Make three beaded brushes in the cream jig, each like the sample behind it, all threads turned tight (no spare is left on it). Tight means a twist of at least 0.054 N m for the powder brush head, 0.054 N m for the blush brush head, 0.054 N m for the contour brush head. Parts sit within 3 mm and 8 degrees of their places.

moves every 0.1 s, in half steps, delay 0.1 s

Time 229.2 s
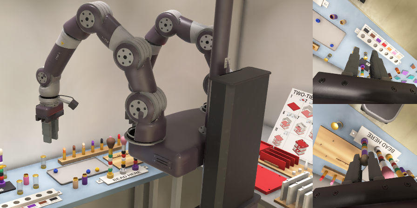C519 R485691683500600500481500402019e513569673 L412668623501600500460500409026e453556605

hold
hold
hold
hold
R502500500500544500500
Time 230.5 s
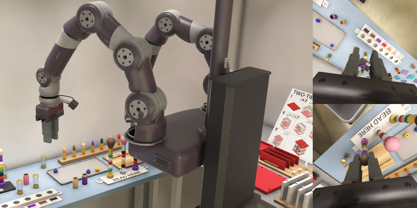C519 R485691683500600500400500492019e512569673 L412668623501600500460500409026e453556605

R502500500500606500500
R502500498500608500500
R504498498500608500500
R504498500500608500500
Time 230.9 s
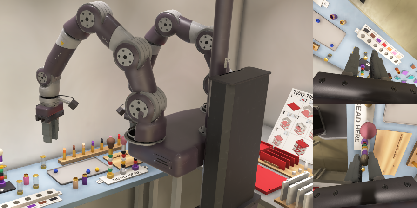C519 R485691683500600500424500565019e512569673 L412668623501600500460500409026e453556605

R502498500498602500500
R502498500500566500500
R502498498500524500500
hold
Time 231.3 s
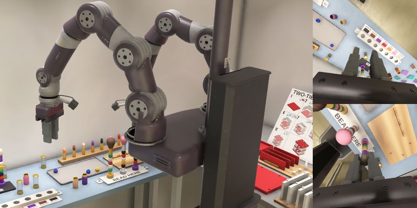C519 R485691683500600500473500596019e512569673 L412668623501600500460500409026e453556605

hold
R502500500500456502510
R502500500500410502509
R504498500500390500500
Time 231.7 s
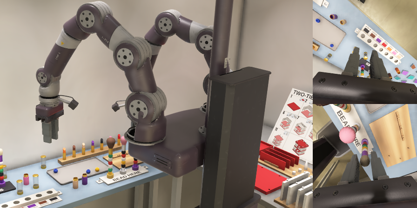C519 R485691683499600500453500588029e512569673 L412668623501600500460500409026e453556605

R504498500500390500500
R502498500500390500500
R502498500500390500500
R502498500500388500500
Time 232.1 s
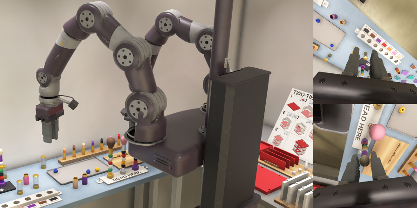C519 R485691683499600500404500526028e512569673 L412668623501600500460500409026e453556605

R502498500502390500500
R502500500502390500500
R502500498500390500500
R502498498500388500500
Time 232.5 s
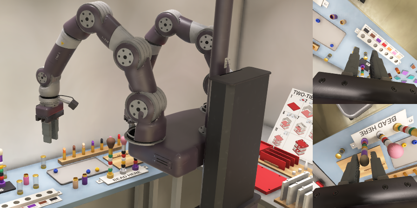C519 R485691683500600500415500448028e512569673 L412668623501600500460500409026e453556605

R502498500500390500500
R502498500500390500500
R502498500500388500500
R502498500500388502500
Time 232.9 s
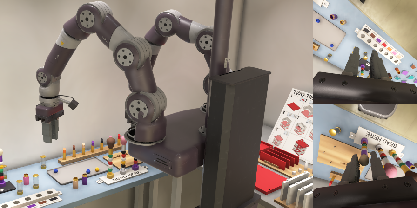C519 R485691683500600500480500402028e512569673 L412668623501600500460500409026e453556605

R502500500500390502500
R504500500502390500500
R504498500502390500500
R502498500502390500500
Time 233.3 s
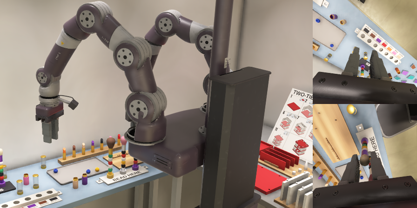C519 R485691683500600500557500418028e512569673 L412668623501600500460500409026e453556605

R502498500500388500500
R502498500500388500500
R502498500500390502500
R502500500500390502500
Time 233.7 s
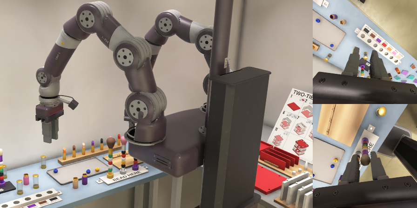C519 R485691683500600500599500486028e512569673 L412668623501600500460500409026e453556605

R502500500502390500500
R502498500502392500500
R502498498500396500500
R502498500500424502500
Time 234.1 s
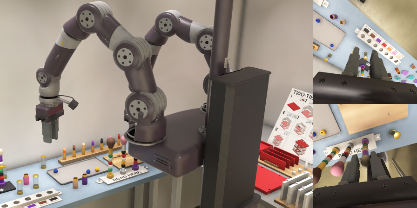C519 R485691683500600500578500562028e512569673 L412668623501600500460500409026e453556605

R502498500500464502486
R504498500500526500500
R504500500500582500500
R502500500500608500492
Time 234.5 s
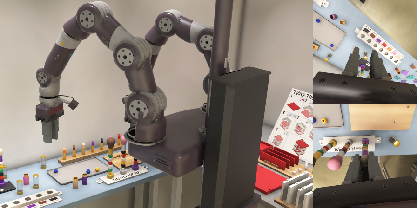C519 R485691683499600500574501567019e513569673 L412668623501600500460500409026e453556605

R502500500500612500500
R502500498498612500500
R502500498498612500500
R502500500500612500500
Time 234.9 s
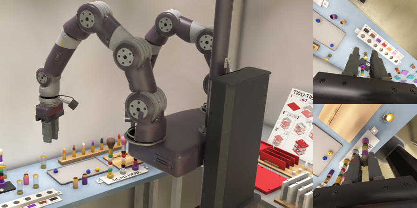C519 R485691683499600500600501491019e512569673 L412668623501600500460500409026e453556605

R502500500500612500500
R504500498498612500500
R504500498498614500500
R504500500498612500500
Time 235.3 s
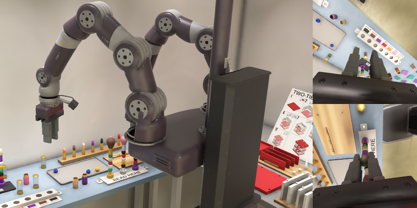C519 R485691683499600500552501415019e512569673 L412668623501600500460500409026e453556605

R502500500498612500500
R502500500498614500500
R502498498498612500500
R502498498498612500500
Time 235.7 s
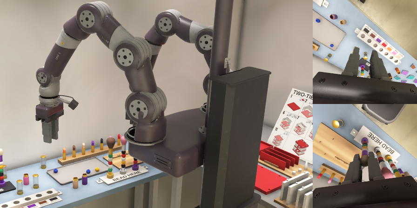C519 R485691683499600500483500401019e512569673 L412668623501600500460500409026e453556605

R502500498498612500500
R502500500498612500500
R502498500498612500500
R502498500500614500500
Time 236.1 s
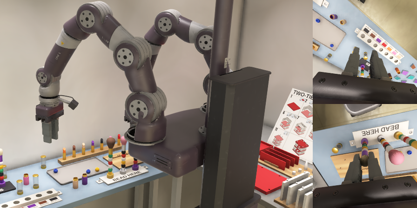C519 R486691683500600500416500446019e512569673 L412668623501600500460500409026e453556605

R502500498500612500500
R502500498500612502500
R502498500500612502500
R502498500498612500500
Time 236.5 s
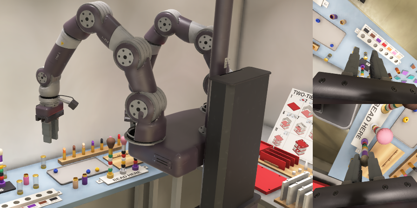C519 R486691683499600500407499535019e512569673 L412668623501600500460500409026e453556605

R502500500498612500500
R502500500500612500500
R502498498500612500500
R502498498500612500500
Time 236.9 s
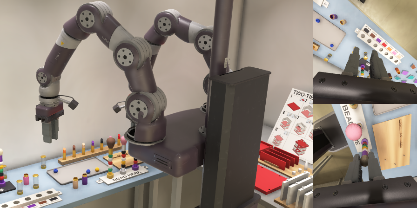C519 R485691683500600500453500588019e511569674 L412668623501600500460500409026e453556605

R502498500500606500500
R504498500498568500500
hold
R502498498
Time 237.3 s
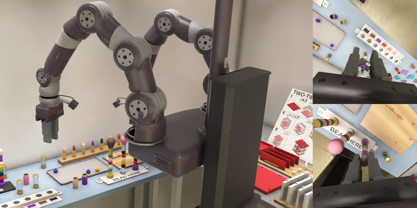C519 R485691683500600500512500599019e511569674 L412668623501600500460500409026e453556605

R502498498500500500500
hold
hold
R502500500500454500510
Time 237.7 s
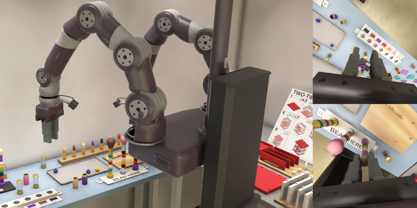C519 R485691683500600500513500599019e511568674 L412668623501600500460500409026e453556605

R502500500500410500509
R502498498500392500500
R502498500500390502500
R502498500500390502500
